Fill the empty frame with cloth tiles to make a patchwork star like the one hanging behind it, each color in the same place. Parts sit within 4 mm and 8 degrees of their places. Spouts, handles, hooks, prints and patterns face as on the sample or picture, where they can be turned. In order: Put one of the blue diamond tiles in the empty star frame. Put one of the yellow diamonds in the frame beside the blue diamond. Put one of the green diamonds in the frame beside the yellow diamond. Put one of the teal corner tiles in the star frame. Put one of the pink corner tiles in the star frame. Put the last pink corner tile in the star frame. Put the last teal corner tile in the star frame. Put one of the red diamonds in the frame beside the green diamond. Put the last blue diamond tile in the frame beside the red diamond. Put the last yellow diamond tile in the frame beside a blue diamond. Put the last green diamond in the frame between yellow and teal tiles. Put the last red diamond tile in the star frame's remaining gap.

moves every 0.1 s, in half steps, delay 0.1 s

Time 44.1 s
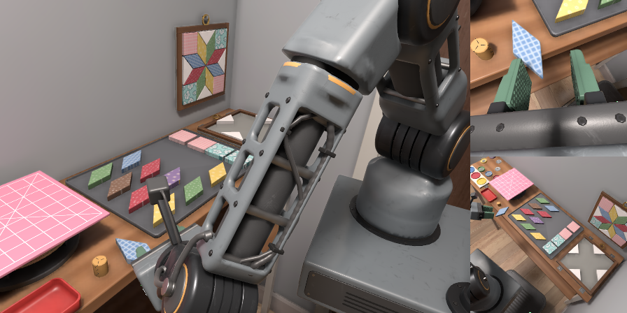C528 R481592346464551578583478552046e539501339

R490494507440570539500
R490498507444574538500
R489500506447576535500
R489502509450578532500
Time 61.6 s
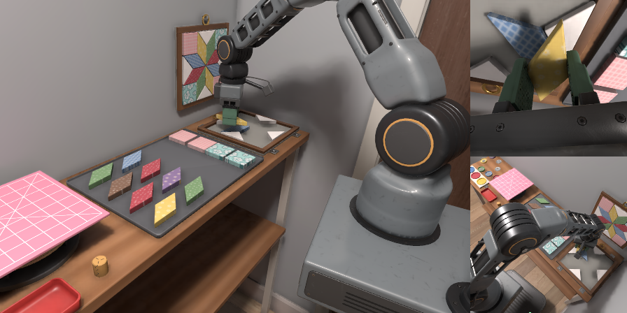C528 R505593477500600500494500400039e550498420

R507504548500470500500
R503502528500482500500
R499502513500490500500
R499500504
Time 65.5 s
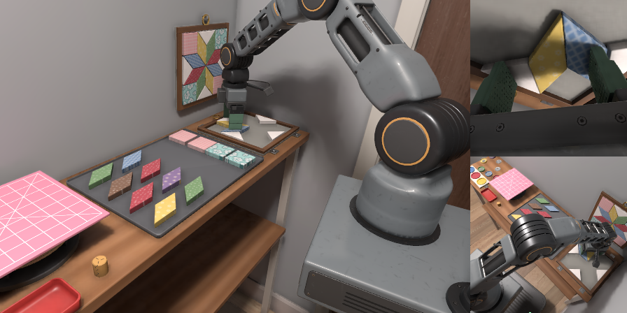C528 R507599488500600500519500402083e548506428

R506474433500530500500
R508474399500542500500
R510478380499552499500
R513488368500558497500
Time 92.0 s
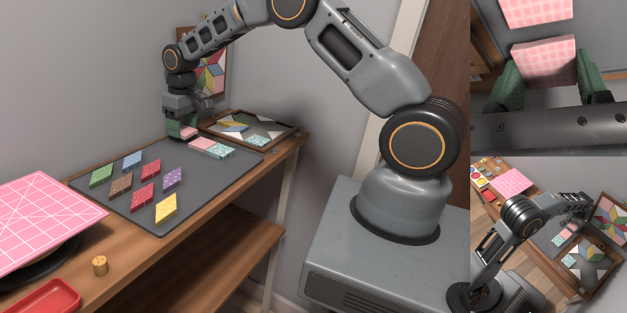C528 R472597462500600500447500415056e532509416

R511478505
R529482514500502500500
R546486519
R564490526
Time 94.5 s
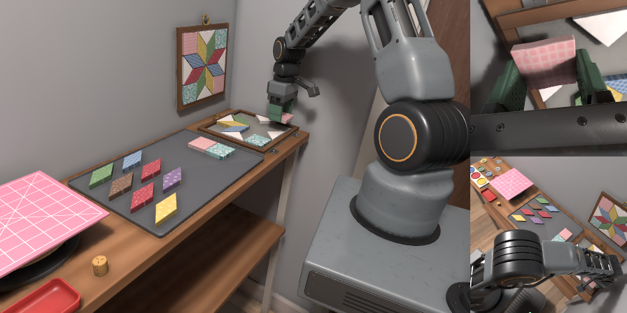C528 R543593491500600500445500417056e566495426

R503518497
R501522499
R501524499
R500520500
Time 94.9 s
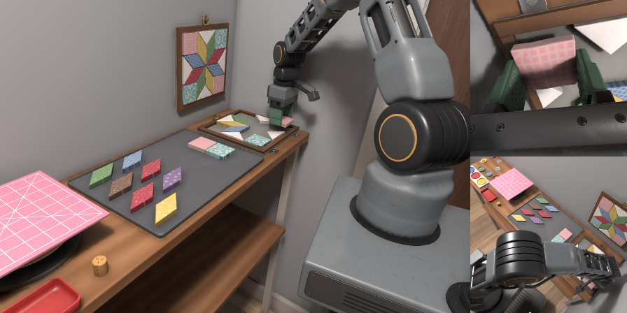C528 R544597491500600500445500417056e566496427

R500514500
R500508500
R500504500
hold
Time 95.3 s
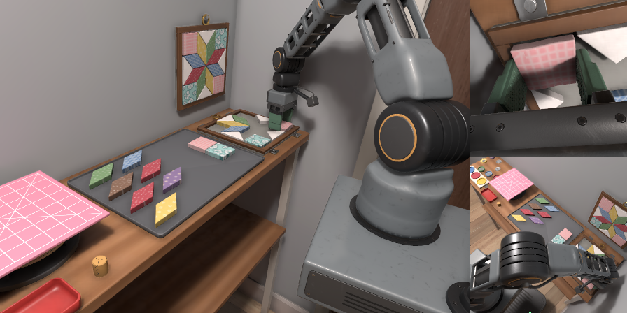C528 R544600491500600500445500417056e565498429

hold
R500500500500498500504
hold
R500500500500500500500
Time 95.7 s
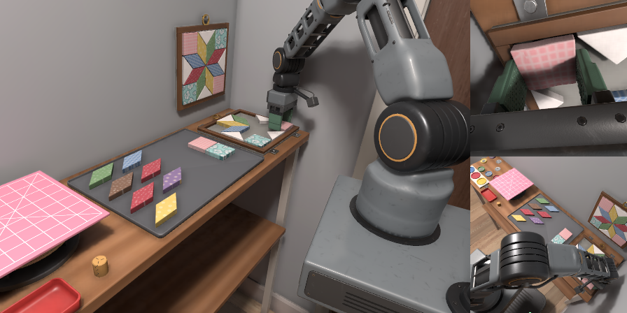C528 R544600491500600500445500417056e565498429

hold
hold
hold
R500498500
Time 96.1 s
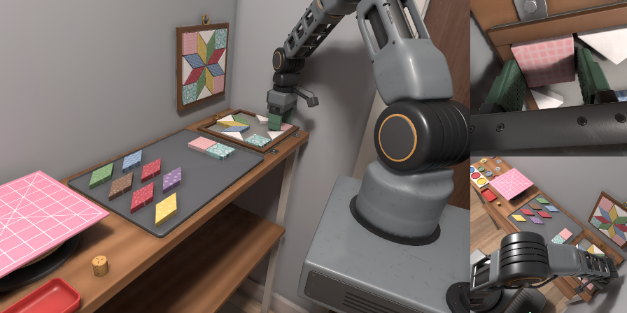C528 R544600491500600500445500416060e565498429

R499494499
R484486490
R464480477
R437476456
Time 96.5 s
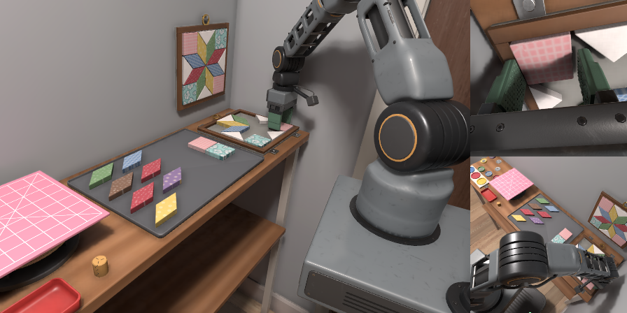C528 R542599490500600500445500417060e565497428

R410474435
R391478423
R384482419500498500500
R384492419
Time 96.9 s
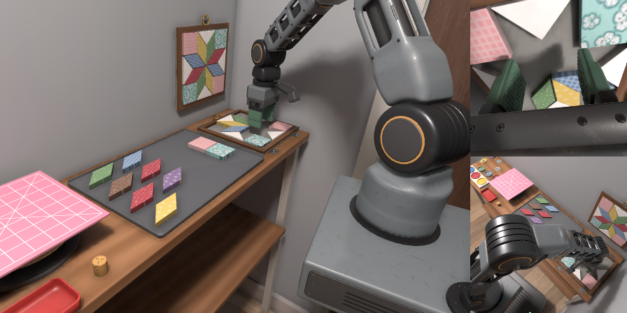C528 R525594478500600500445500416060e559493420

R382502418
R388510423
R397514429500498500500
R420514445
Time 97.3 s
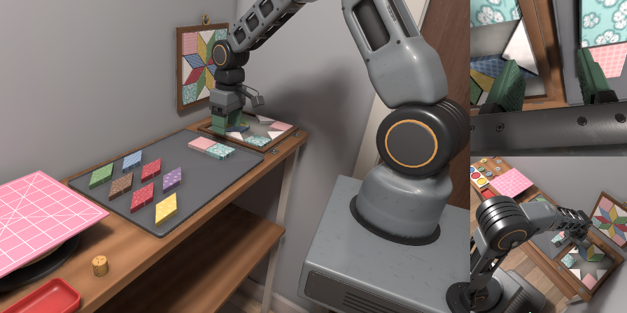C528 R500594460500600500446500416060e548493412

R451512467
R479506488
R493502496
R499500499
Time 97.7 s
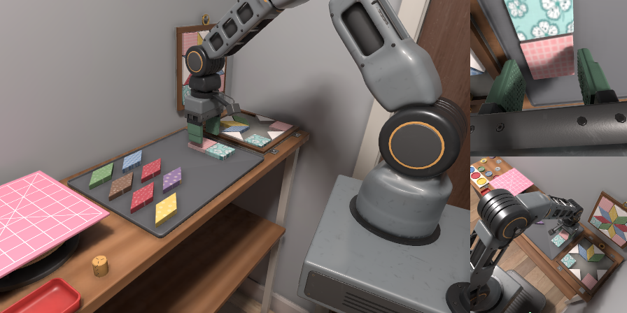C528 R488596452500600500446500416060e542496410

hold
hold
hold
R499508501
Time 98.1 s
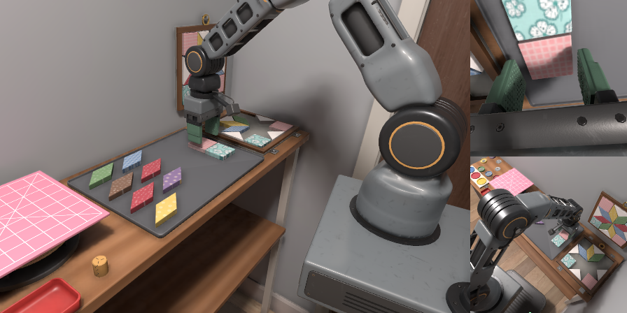C528 R488596452500600500446500416060e542496410

R497516503
R496522504
R497524503
R499520501
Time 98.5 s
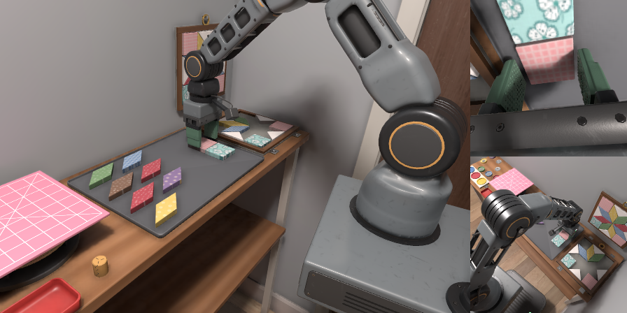C528 R487599453500600500446500416060e540498411

R500514500
R500508500
hold
hold
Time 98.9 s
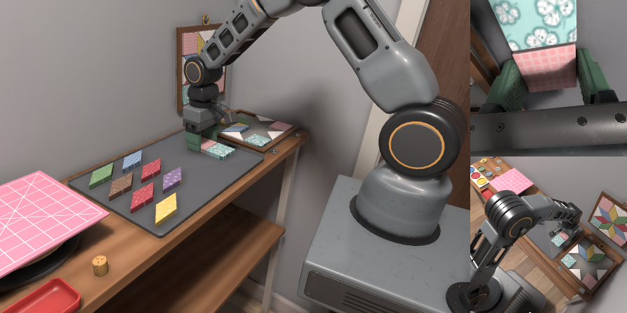C528 R487602453500600500446500416060e539499412

hold
R500500500500500500496
hold
hold
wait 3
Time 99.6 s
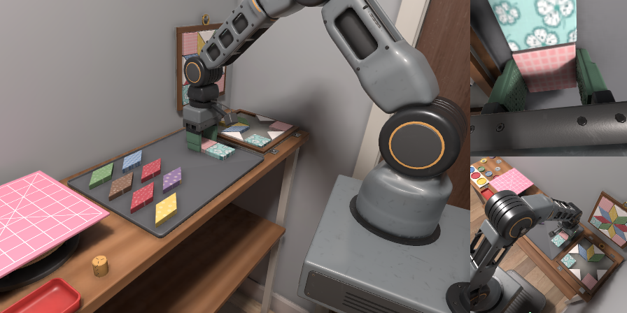C528 R487602453500600500446500416056e539499412

R500494500
R500490500
R500488500
R500490500
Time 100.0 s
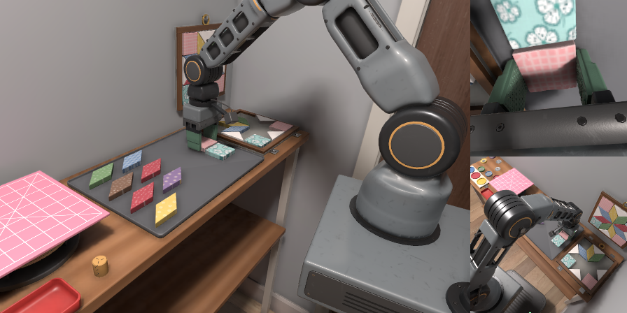C528 R487601453500600500446500416056e539499412

R500494500
hold
hold
R500494500
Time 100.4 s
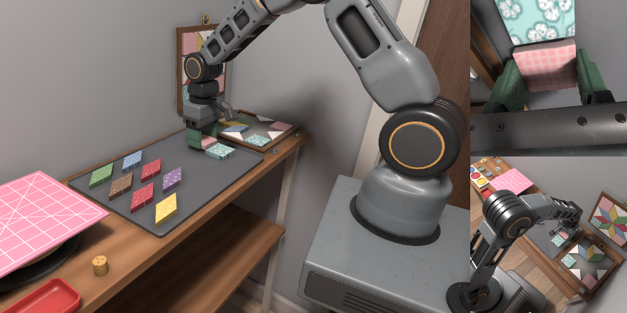C528 R487600453500600500446500416056e540498411

R500488500
R500480500
R502474504
R506474520
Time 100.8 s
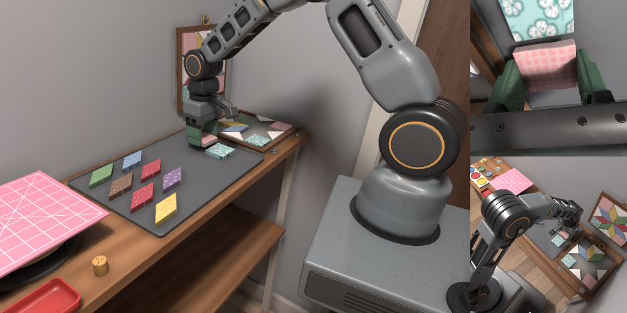C528 R487597453500600500446500416056e541497411

R514478541
R521486567500502500500
R527494584
R532502591500502500500
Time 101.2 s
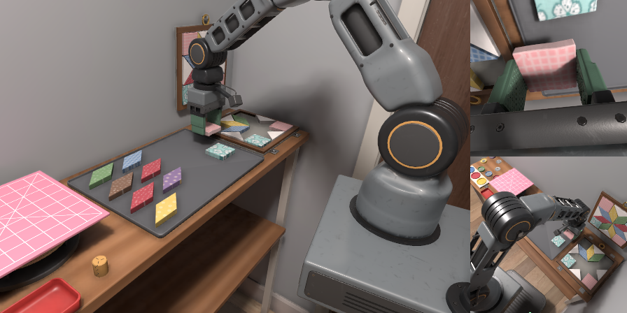C528 R490593461500600500446500416056e543497413

R530504587500502500500
R523504566500502500500
R512504542
R506502520
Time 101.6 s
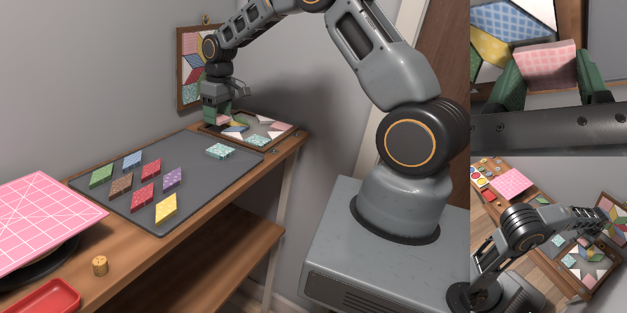C528 R496593479500600500445500417056e545503422

hold
R500500500
hold
hold
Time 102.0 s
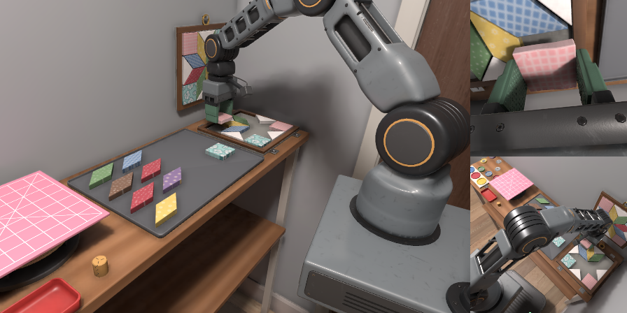C528 R497593481500600500445500417056e545504424

R499504501
R497510500
R497516500
R497518500
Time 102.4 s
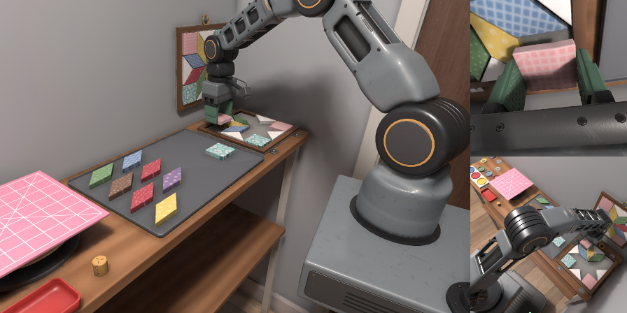C528 R496594481500600500445500417056e544505424

R499518501
R499516501
R500512500
R500508500
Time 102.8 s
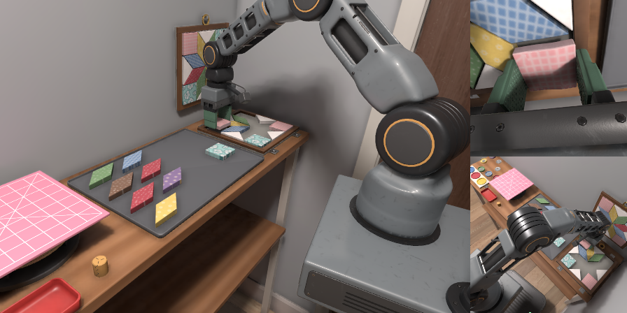C528 R496598481500600500445500417056e543507425

hold
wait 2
R500500500500500500504
hold
hold
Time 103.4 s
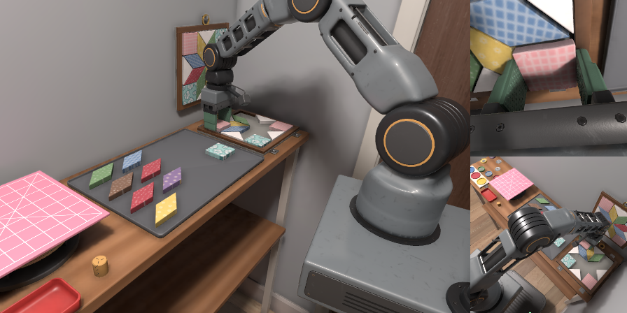C528 R496599481500600500445500417056e543507425

hold
hold
hold
hold
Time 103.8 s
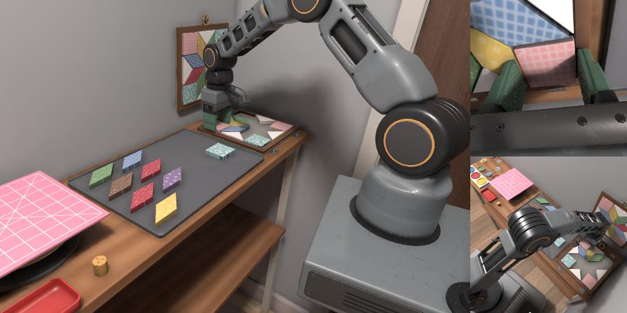C528 R496599481500600500445500417060e543507425

hold
R500494497
R501484493
R504474465
